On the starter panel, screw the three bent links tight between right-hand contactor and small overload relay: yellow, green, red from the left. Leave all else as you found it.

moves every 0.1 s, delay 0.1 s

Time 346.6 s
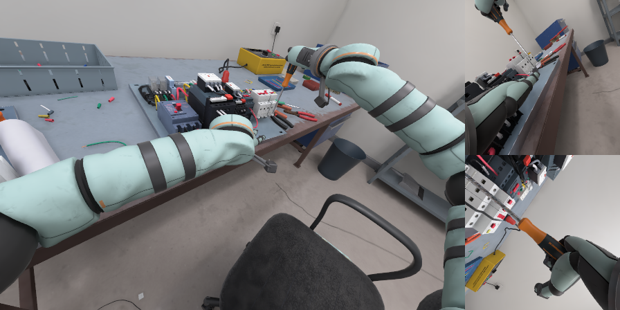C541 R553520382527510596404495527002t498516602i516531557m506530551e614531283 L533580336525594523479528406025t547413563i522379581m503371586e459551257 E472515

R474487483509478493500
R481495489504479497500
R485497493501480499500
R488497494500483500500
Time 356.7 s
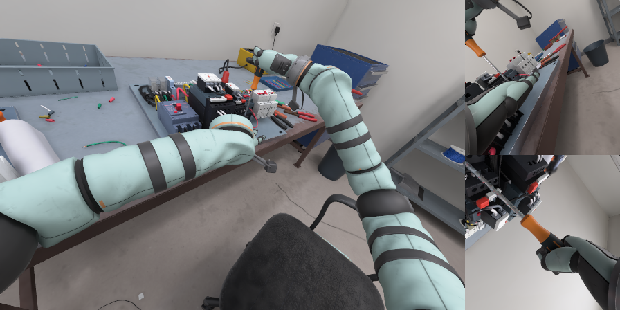C541 R524524375457500590411484457000t531564578i515533553m505534553e597566295 L533580336525594523479528406025t547413563i522379581m503371586e459551257 E472515

R486498491500458501500
R488496489501459501500e445473521
R491496491501473501500e456475515
R494498494500489500500
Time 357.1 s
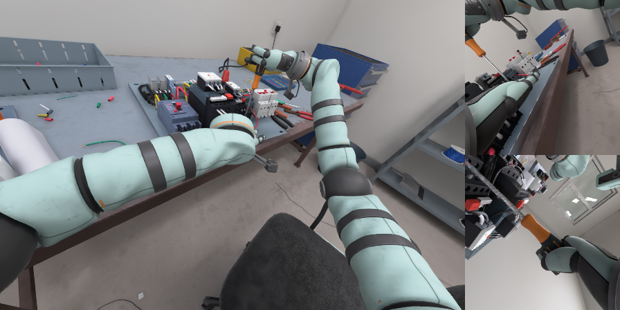C541 R518523370416498555446484417000t531564578i515533553m505534554e577559303 L533580336525594523479528406025t547413563i522379581m503371586e459550256 E472515

hold
hold
hold
R499500498
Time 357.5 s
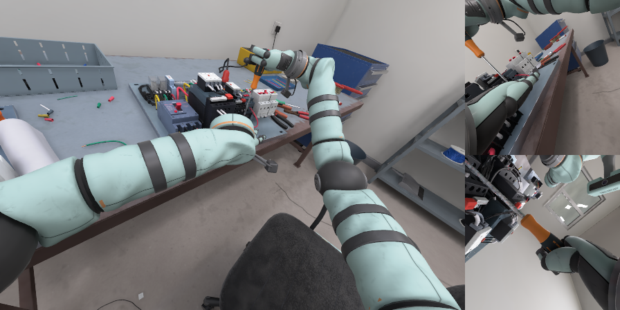C541 R518524370415498553448484416000t531564578i515533553m505534554e576558303 L533580336525594523479528406025t547413563i522379581m503371586e459550257 E472515

R499501498
R499503498e492502501
R500504499500503499500e493508500
R504505503500516499500
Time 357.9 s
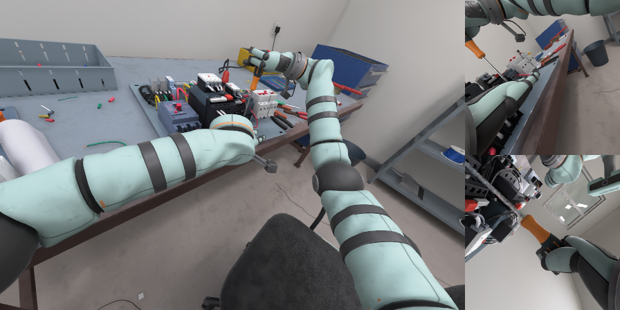C541 R518525370416499554446484417000t531564578i515533553m505534554e575560303 L533580336525594523479528406025t547413563i522379581m503371586e459551257 E472515

R508503507500531499500
R512503507500538500500
R514502505501539501500
R513502503502539500500e526519485
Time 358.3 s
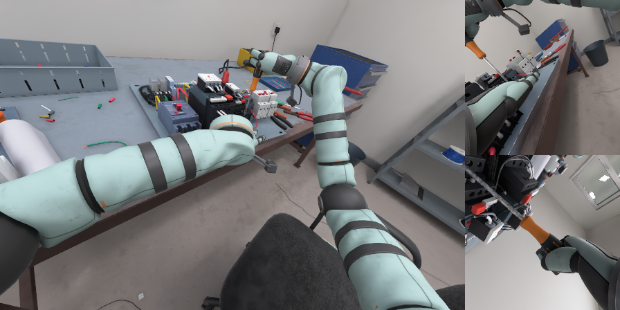C541 R523525375453501588413484454000t531564578i515533553m505534554e588572298 L533580336525594523479528406025t547413563i522379581m503371586e459551257 E472515

R512502500503536500500e513516490
R507501498504522501500e502513494
R502501498503508501500e498508497
R500501499502502500500
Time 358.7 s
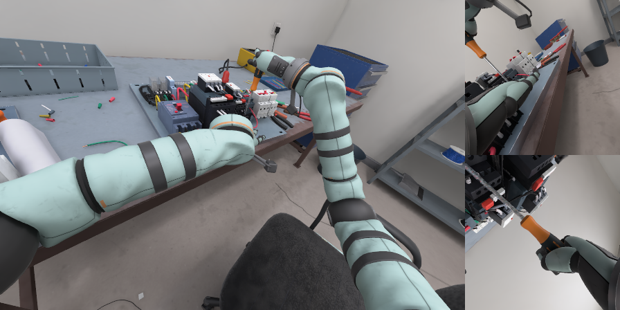C541 R528525375486500599402484486000t531564578i515533553m505534554e592576295 L533580337525594523479528406025t547413563i522379581m503371586e460551257 E472515

hold
hold
Re502501499
Re518487497
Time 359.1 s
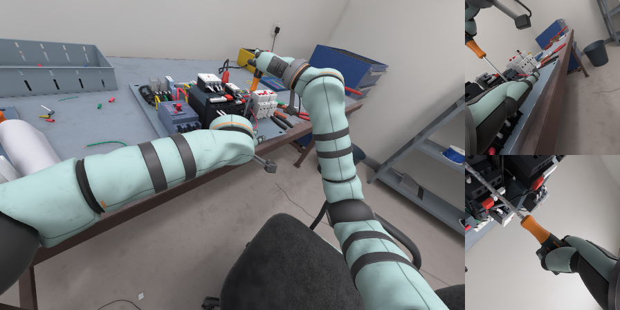C541 R528525375486499599402483486000t531564578i515533553m505534554e592575295 L533580336525594523479528406025t547413563i522379581m503371586e459551257 E472515

Re532471494
Re533462493
Re528460492
Re521462492
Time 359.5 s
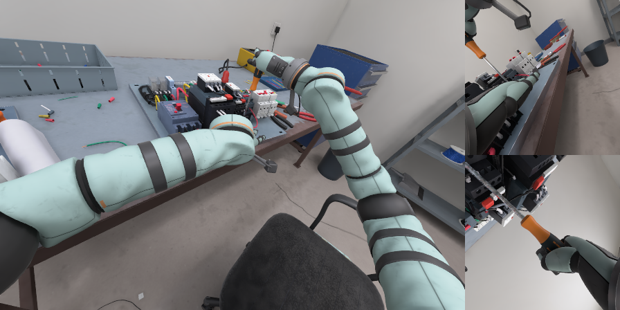C541 R528525375487499599402483487000t531564578i515533553m505534554e605560292 L533580336525594523479528406025t547413563i522379581m503371586e459551257 E472515

Re515466493
Re510471494
Re506476495
Re504481496
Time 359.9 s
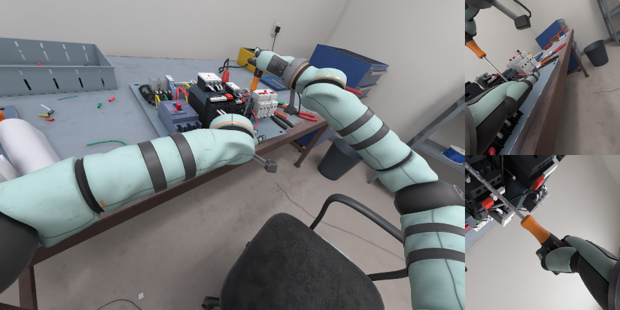C541 R528525375487499599402484487000t531564578i515533553m505534554e610546289 L533580336525594523479528406025t547413563i522379581m503371586e459551257 E472515

Re501484498
Re500485498
Re499488499
R502502499501508499500e497497502
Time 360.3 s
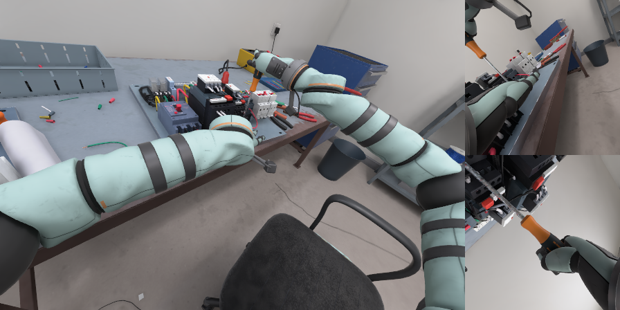C541 R527526376486499599402484486000t531564578i515533553m505534554e611539288 L533581337525594523479528406025t547413563i522379581m503371586e459551257 E472515

R508502498501525499500
R511502496501538500500
R513502494501543500500e470522524
R512502491502544500500e458522528
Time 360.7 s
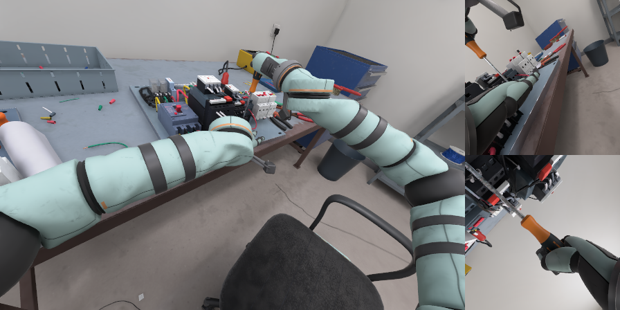C541 R534526374534500594407484533000t531564578i515533553m505534554e605543293 L533580337525594523479528406025t547413563i522379581m503371586e459551257 E472515

R511501488502545499500
R507500488501537498500
R502496491501519498500
R498495498502498499500
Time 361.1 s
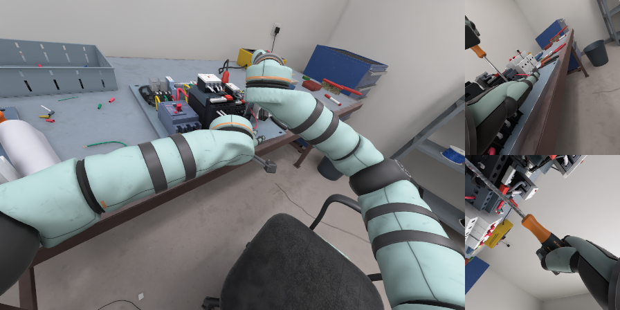C541 R539525369573500568433484572000t531565578i515533553m505534553e589550301 L533580336525594522479528406025t547413563i522379581m503371586e460551257 E472515

R495495505502478499500
R492496507501465499500
R490497506500460500500
R487498505500459500500
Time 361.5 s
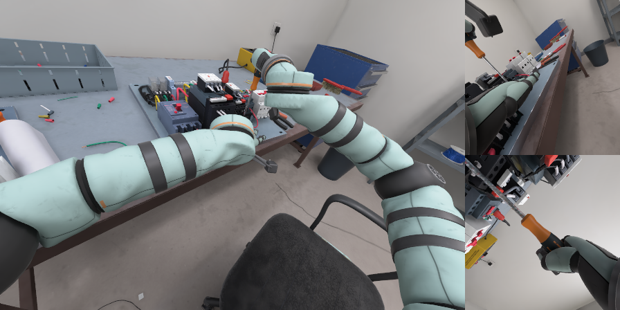C541 R534524373538498593409484537000t531565578i515533553m505534553e604543293 L533580336525594523479528406025t547413563i522379581m503371586e459551257 E472515

R486498504500458499500
R485498502500457499500
R486497500500457500500
R487496498500458501500e490479504
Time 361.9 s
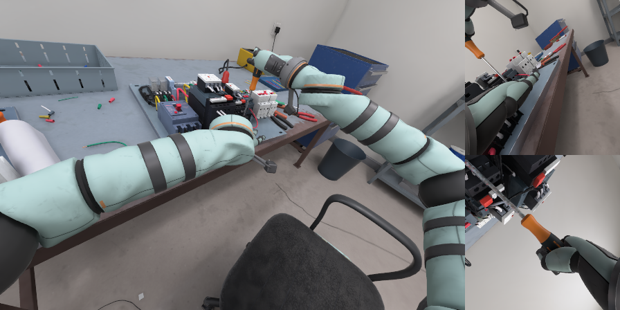C541 R525525375476499597404485476000t531565578i515533553m505534554e610534287 L533580336525594523479528406025t547413563i522379581m503371586e459551257 E472515

R489497495500459501500e479496515
R487503493499458498500e465504525
R488498491500458499500
R490498491500466500500
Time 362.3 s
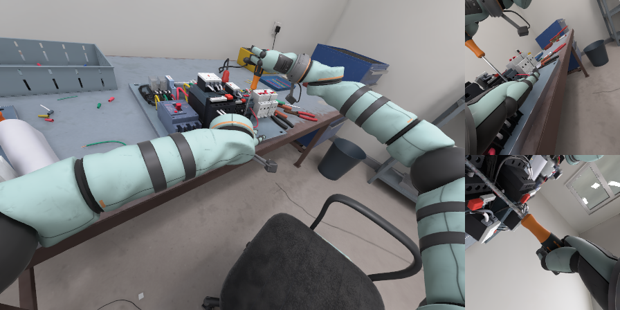C541 R519524372424498565436484425000t531565578i515533553m505534553e598533295 L533580336525594523479528406025t547413563i522379581m503371586e459551257 E472515

R494499494499483500500
hold
hold
R500497497
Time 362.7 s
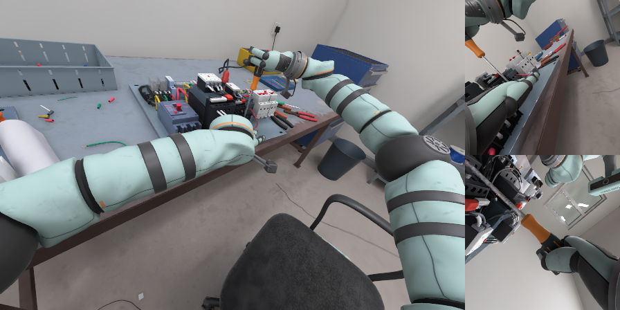C541 R517524370415499553447484417000t531565578i515533553m505534553e591534298 L533580336525594523479528406025t547413563i522379581m503371586e459551257 E472515

hold
hold
hold
R499499498
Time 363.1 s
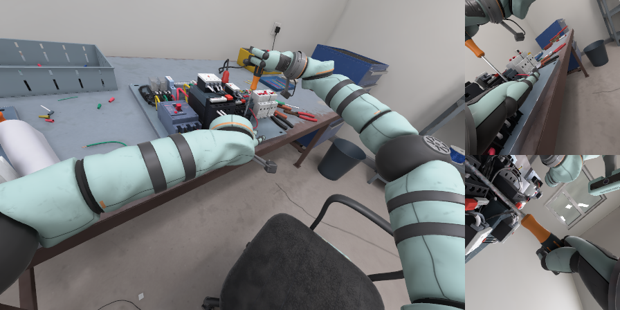C541 R517524370416499554447483417000t531565578i515533553m505534553e591534298 L533580336525594523479528406025t547413563i522379581m503371586e459551257 E472515

R499501499
R499502498
R500503499501503500500
R504503503501517500500
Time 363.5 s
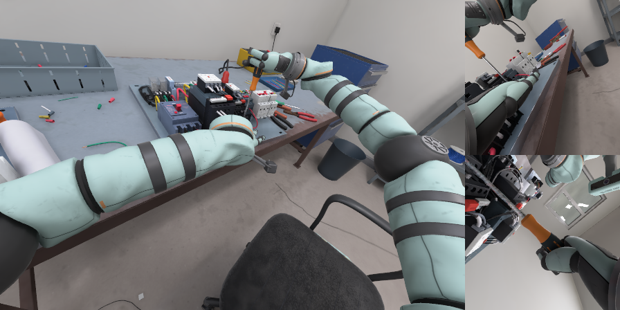C541 R517525371416499555446484417000t531565578i515533553m505534553e592534299 L533580336525594523479528406025t547413563i522379581m503371586e459551257 E472515

R509503506500532500500
R513502506501539501500
R513502504501541501500
R512502502501539500500
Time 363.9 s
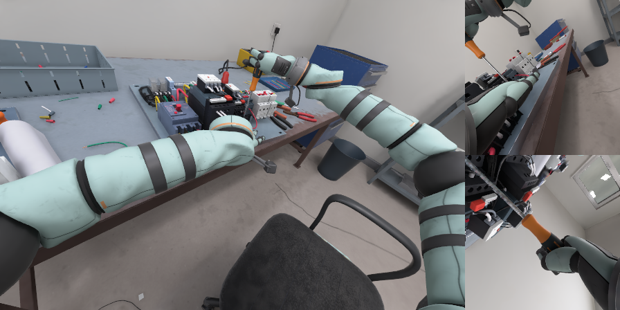C541 R523525375456498590412483457000t531565578i515533553m505534554e608533289 L533580337525594523479528406025t547413563i522379581m503371586e459551257 E472515

R512503500500537498500
R513503499500538499500
R514502498501540500500
R514502496502542500500
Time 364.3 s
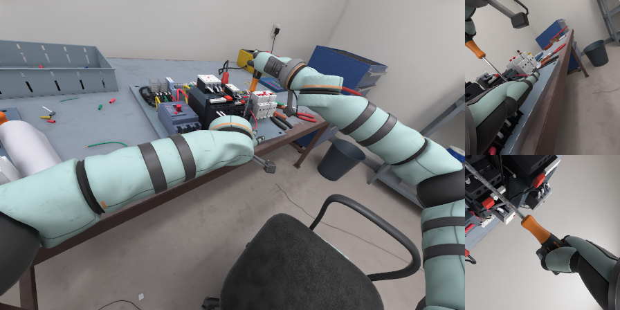C541 R531526376511501599402484511000t531565578i515533553m505534554e609541290 L533581337525594523479528406025t547413563i522379581m503371586e459551258 E472515

R512502492503542500500
R510501489503542500500
R509502488502542499500
R505501489502530498500
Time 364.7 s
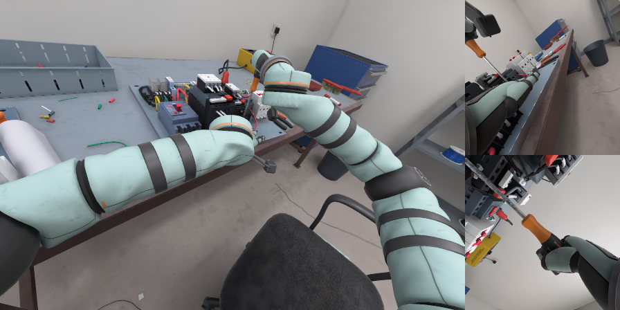C541 R538525371566500575426484565000t531565578i515533553m505534554e591552300 L533580337525594523479528406025t547413563i522379581m503371586e459551257 E472515

R500501493502513498500
R500502497502504499500
hold
hold
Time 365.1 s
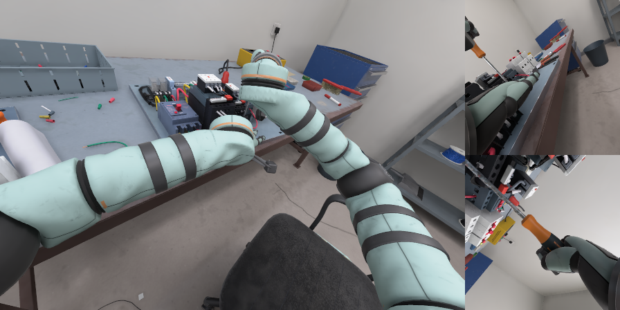C541 R539525369574500567434483573000t531565578i515533553m505534554e586554302 L533580337525594523479528406025t547413563i522379581m503371586e459551257 E472515

R498498499
R498495500501498498500
R496495503501483499500
R493496506501468500500e546479482
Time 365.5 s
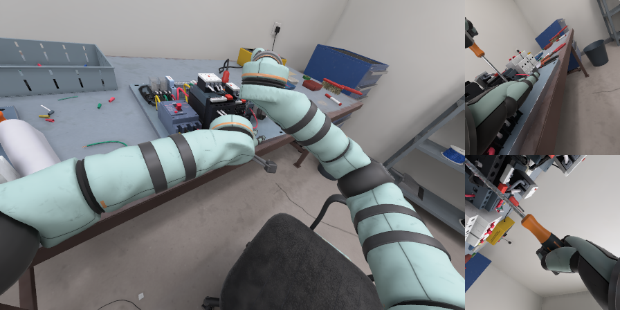C541 R538524370567499574427484566000t531565578i515533553m505534554e591552300 L533580336525594522479528406025t547413563i522379581m503371586e460550256 E472515

R491497506500461500500
R489498506500458499500
R487498505500457499500
R486499503499459500500
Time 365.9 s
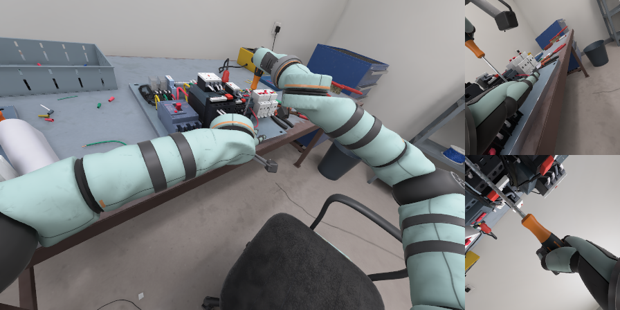C541 R531524374514498599402484513000t531565578i515533553m505534554e609542290 L533580336525594523479528406025t547413563i522379581m503371586e459550257 E472515

R488498500499466500500
R491496498501472500500
R493496498501476501500e494475499
R493497497500474501500
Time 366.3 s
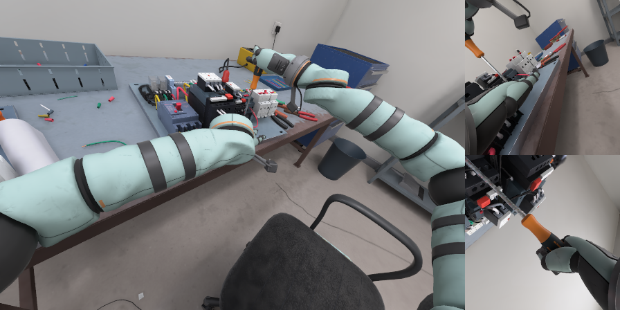C541 R526523375470497595406484470000t531565578i515533553m505534554e611532286 L533580336525594523479528406025t547413563i522379581m503371586e459550257 E472515

R489500495499466500500
R487499494500461499500
R487500492500459499500
R490500492499466499500
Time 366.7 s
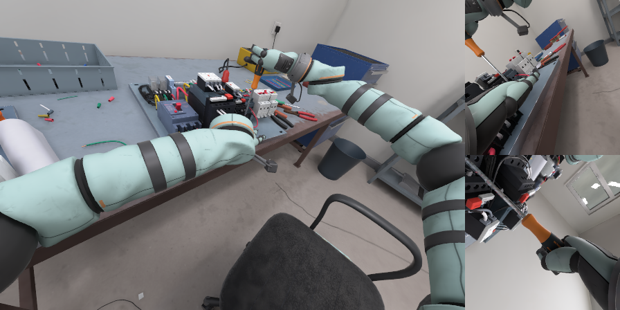C541 R519524371425498566435484425000t531565578i515533553m505534554e598530294 L533580336525594523479528406025t547413563i522379581m503371586e459551257 E472515

R494499494499483500500
hold
hold
R500498497500500500500
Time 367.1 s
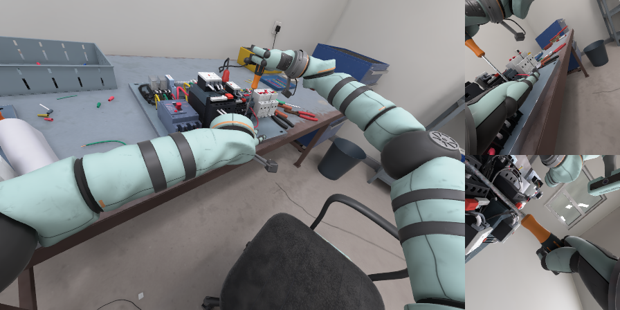C541 R518524370416498554447484417000t531565578i515533553m505534554e591531298 L533579336525594523479528406025t547413563i522379581m503371586e459550257 E472515

hold
hold
R499498498
hold
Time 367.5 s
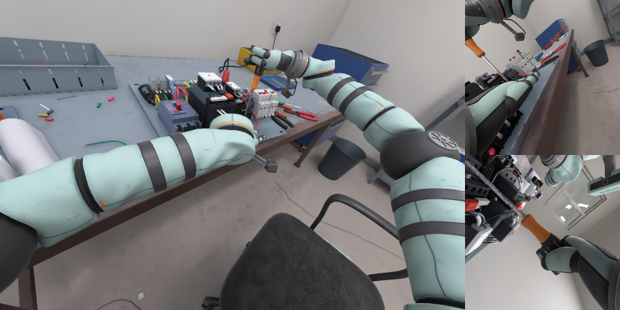C541 R518524370416498554447484417000t531565578i515533553m505534554e591531298 L533580336525594523479528406025t547413563i522379581m503371586e459550257 E472515

R499499498
R498501498
R499502498
R500503499500502500500
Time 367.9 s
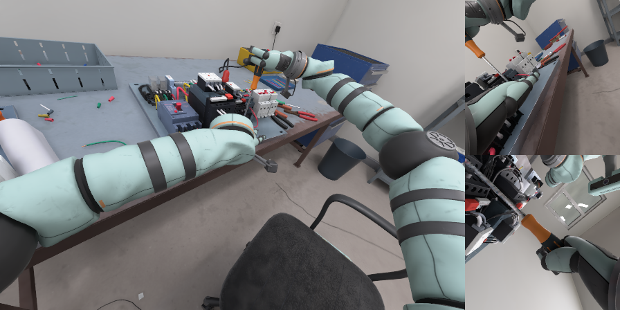C541 R518524370416499554447484417000t531565578i515533553m505534554e591532298 L533580336525594523479528406025t547413563i522379581m503371586e459551257 E472515

R503503502500515500500
R508503506501531500500
R513502506501539500500
R514502505501540501500
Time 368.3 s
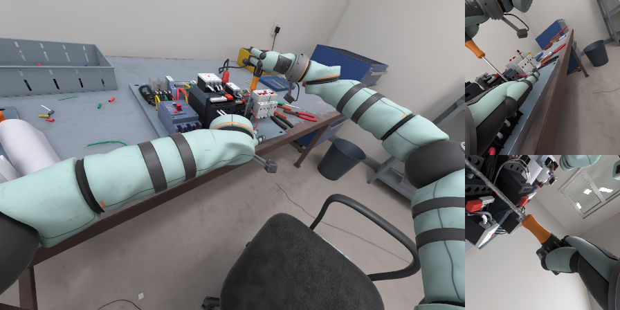C541 R521525374441499581420484442000t531565578i515533553m505534554e605531291 L533580336525594523479528406025t547413563i522379581m503371586e459551257 E472515

R511502503501533501500
R507502500500524500500
R505503499501519499500
R505503501501518499500e500538507
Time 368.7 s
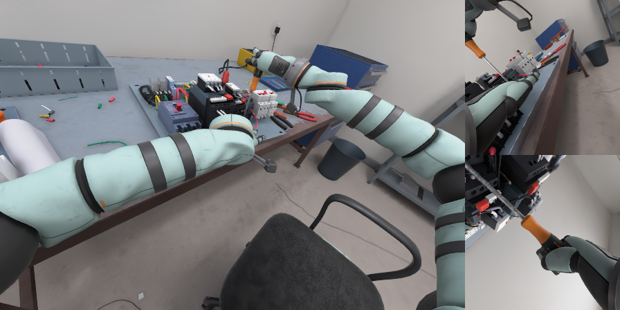C541 R526525375477499597404484477000t531565578i515533553m505534554e611535287 L533580337525594523479528406025t547413563i522379581m503371586e459551257 E472515

R507503502501521500500
R511503501501530500500
R514502498502538500500
R514502494503541500500
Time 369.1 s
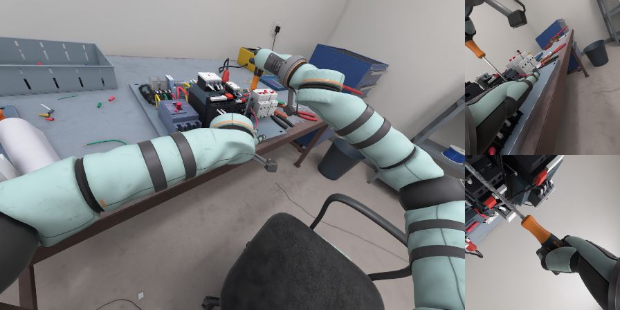C541 R532525375518501598403485518000t531565578i515533553m505534554e606549292 L533579336525594523479528406025t547413563i522379581m503371586e459551257 E472515

R512502491503542500500
R511502489503543500500
R508501488503538499500
R503497491502522498500
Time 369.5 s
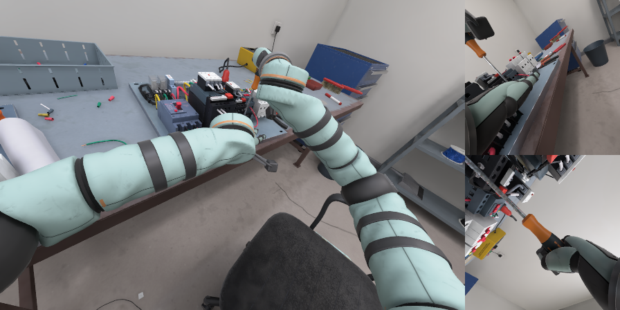C541 R539524370570500572429484569000t531565578i515533553m505534554e586560301 L533579336525594523479528406025t547413563i522379581m503371586e460550257 E472515

R499495496502503498500
R496495503502482499500
R493496507501466500500
R490497507500460500500
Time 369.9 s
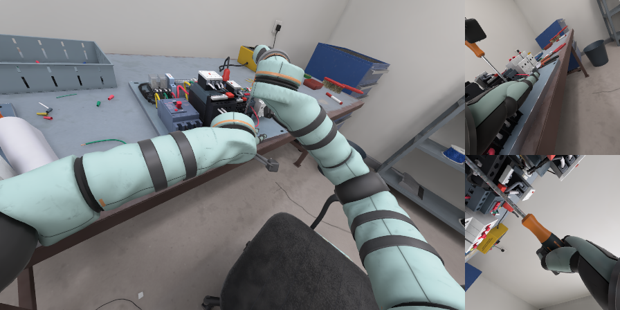C541 R537523371554499584417484553000t531565578i515533553m505534554e594556298 L533579336525594523478528406025t547413563i522379581m503371586e460550256 E472515

R487498506500458499500
R485499504500458499500e535471478
R486498501500461500500e524465482
R492497499500471500500
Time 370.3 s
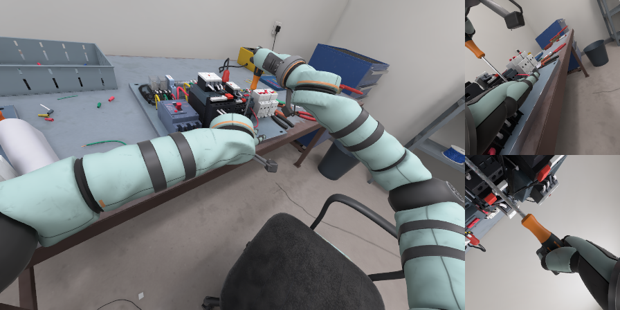C541 R528524375497498600401485497000t531565578i515533553m505534554e610545289 L533580336525594523479528406025t547413563i522379581m503371586e459551257 E472515

R495498499499481500500
R495497498500485501500
R496497498500487501500
R498498498500487500500
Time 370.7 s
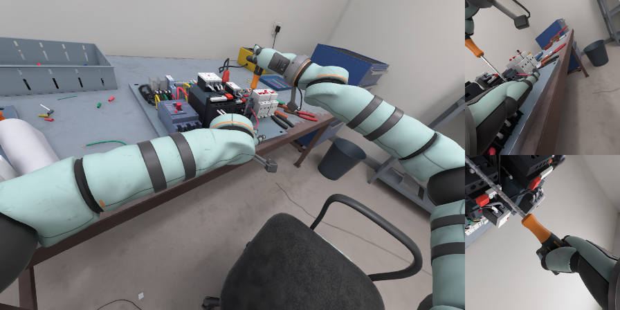C541 R526523375473498596405484473000t531565578i515533553m505534554e611531286 L533580336525594523479528406025t547413563i522379581m503371586e459550257 E472515

R496500497500484500500e490486504
R490501496499474500500e481497514
R486501495499464499500
R486500492500459498500
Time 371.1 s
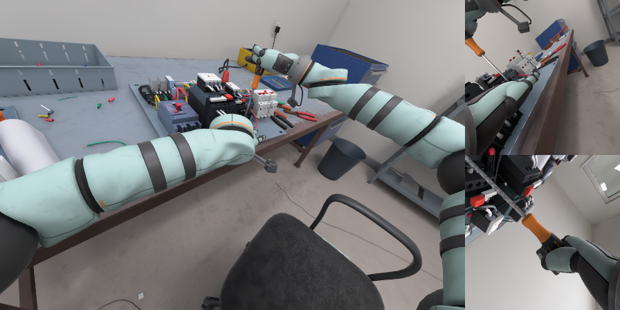C541 R521523373439497579422484440000t531565578i515533553m505534554e604527290 L533580336525594523479528406025t547413563i522379581m503371586e459551257 E472515

R488500490499463499500
R493499492499478500500
hold
R499499497
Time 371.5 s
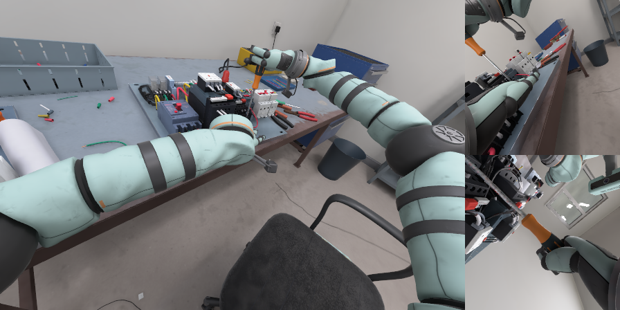C541 R518524370416499553447484417000t531565578i515533553m505534554e591529297 L533580336525594523479528406025t547413563i522379581m503371586e459551257 E472515

hold
R498499498500500500500
hold
hold
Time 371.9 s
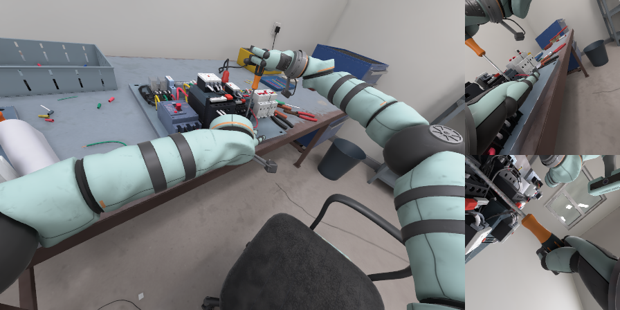C541 R518524370415499553447484416000t531565578i515533553m505534554e590529298 L533580336525594523479528406025t547413563i522379581m503371586e459551257 E472515

R500497498
R500496498
R499495498
R499495497
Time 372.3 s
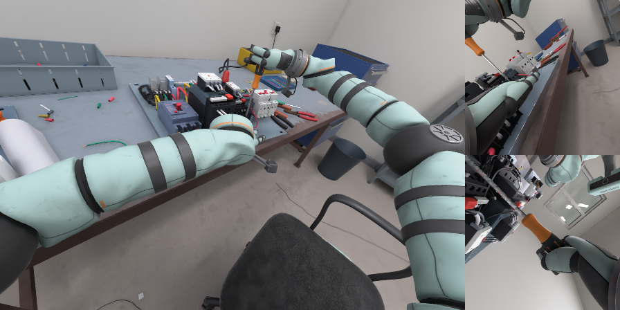C541 R518523370415499553447484417000t531565578i515533553m505534554e590528298 L533580336525594523479528406025t547413563i522379581m503371586e459551257 E472515

R499496497
hold
hold
hold
